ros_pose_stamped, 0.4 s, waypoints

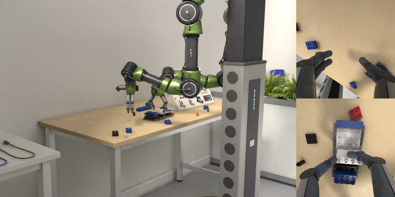R 441 43 838, 4 -10 -99, -97 -24 -2, 40, tips 0 -28 144, 12 12 139, -12 45 147. L 412 311 883, 0 0 -100, 64 -76 0, 66, tips 0 42 146, 12 -41 147, -12 -41 147. Base. Camera -1076 1775 1310, 67 -72 -17, -73 -68 0
right_pose: {position: {x: 0.4409, y: 0.0427, z: 0.8383}, orientation: {x: 0.787, y: -0.615, z: 0.046, w: 0.026}}
right_gripper: {position: 0.0398}
right_thumb: {thumb_x: 0.0000, thumb_y: -0.0284, thumb_z: 0.1439}
right_index: {index_x: 0.0115, index_y: 0.0121, index_z: 0.1390}
right_middle: {middle_x: -0.0115, middle_y: 0.0448, middle_z: 0.1465}
left_pose: {position: {x: 0.4115, y: 0.3114, z: 0.8829}, orientation: {x: 0.939, y: 0.343, z: 0.000, w: 0.001}}
left_gripper: {position: 0.0657}
left_thumb: {thumb_x: 0.0000, thumb_y: 0.0421, thumb_z: 0.1456}
left_index: {index_x: 0.0115, index_y: -0.0406, index_z: 0.1468}
left_middle: {middle_x: -0.0115, middle_y: -0.0407, middle_z: 0.1467}
base: {forward: 0.0000, left: 0.0000, turn_left: 0.000}

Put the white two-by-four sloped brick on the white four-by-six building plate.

right_pose: {position: {x: 0.4488, y: 0.0358, z: 0.8328}, orientation: {x: 0.789, y: -0.612, z: 0.050, w: 0.028}}
right_gripper: {position: 0.0248}
right_thumb: {thumb_x: 0.0000, thumb_y: -0.0043, thumb_z: 0.1350}
right_index: {index_x: 0.0115, index_y: 0.0112, index_z: 0.1410}
right_middle: {middle_x: -0.0115, middle_y: 0.0088, middle_z: 0.1396}
left_pose: {position: {x: 0.4122, y: 0.3113, z: 0.8825}, orientation: {x: 0.939, y: 0.343, z: 0.000, w: 0.000}}
left_gripper: {position: 0.0658}
left_thumb: {thumb_x: 0.0000, thumb_y: 0.0424, thumb_z: 0.1457}
left_index: {index_x: 0.0115, index_y: -0.0405, index_z: 0.1465}
left_middle: {middle_x: -0.0115, middle_y: -0.0406, middle_z: 0.1464}
base: {forward: 0.0002, left: 0.0002, turn_left: 0.000}
